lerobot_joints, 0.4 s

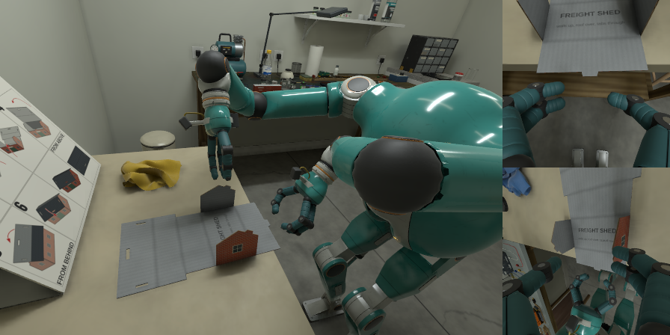R joints 93 48 -28 92 92 -96 149, 559 -63 930, 1 54 -84, -1 -84 -54, 66, tips 0 -42 142, 12 42 143, -12 41 143. L joints 128 28 -97 129 -124 100 39, 423 -10 805, 66 8 -75, 1 -99 -11, 52, tips 0 35 132, 12 -34 134, -12 -34 134. Torso joints 346. Base. Camera 672 379 1245, -32 -78 -54, -94 32 9
{"right_j1.pos": 92.7, "right_j2.pos": 48.1, "right_j3.pos": -27.6, "right_j4.pos": 91.7, "right_j5.pos": 92.1, "right_j6.pos": -96.0, "right_j7.pos": 149.4, "right_grip.pos": 53, "right_thumb_x.pos": 0.0, "right_thumb_y.pos": -42.0, "right_thumb_z.pos": 141.8, "right_index_x.pos": 11.5, "right_index_y.pos": 41.7, "right_index_z.pos": 143.3, "right_middle_x.pos": -11.5, "right_middle_y.pos": 41.5, "right_middle_z.pos": 143.2, "left_j1.pos": 127.6, "left_j2.pos": 27.9, "left_j3.pos": -96.7, "left_j4.pos": 128.5, "left_j5.pos": -123.9, "left_j6.pos": 99.6, "left_j7.pos": 39.0, "left_grip.pos": 42, "left_thumb_x.pos": 0.0, "left_thumb_y.pos": 35.3, "left_thumb_z.pos": 132.5, "left_index_x.pos": 11.5, "left_index_y.pos": -34.1, "left_index_z.pos": 133.7, "left_middle_x.pos": -11.5, "left_middle_y.pos": -34.3, "left_middle_z.pos": 134.2, "t1.pos": 346.4, "forward.pos": 0.0, "left.pos": 0.0, "turn_left.pos": 0.0}

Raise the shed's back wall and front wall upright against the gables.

{"right_j1.pos": 101.4, "right_j2.pos": 37.6, "right_j3.pos": -32.1, "right_j4.pos": 69.6, "right_j5.pos": 87.4, "right_j6.pos": -93.1, "right_j7.pos": 139.3, "right_grip.pos": 53, "right_thumb_x.pos": 0.0, "right_thumb_y.pos": -42.0, "right_thumb_z.pos": 141.8, "right_index_x.pos": 11.5, "right_index_y.pos": 41.9, "right_index_z.pos": 143.3, "right_middle_x.pos": -11.5, "right_middle_y.pos": 41.3, "right_middle_z.pos": 143.2, "left_j1.pos": 127.5, "left_j2.pos": 27.8, "left_j3.pos": -96.6, "left_j4.pos": 128.6, "left_j5.pos": -123.8, "left_j6.pos": 99.7, "left_j7.pos": 39.2, "left_grip.pos": 42, "left_thumb_x.pos": 0.0, "left_thumb_y.pos": 35.2, "left_thumb_z.pos": 132.5, "left_index_x.pos": 11.5, "left_index_y.pos": -34.8, "left_index_z.pos": 133.7, "left_middle_x.pos": -11.5, "left_middle_y.pos": -34.1, "left_middle_z.pos": 134.7, "t1.pos": 346.3, "forward.pos": 0.0, "left.pos": 0.1, "turn_left.pos": 0.0}
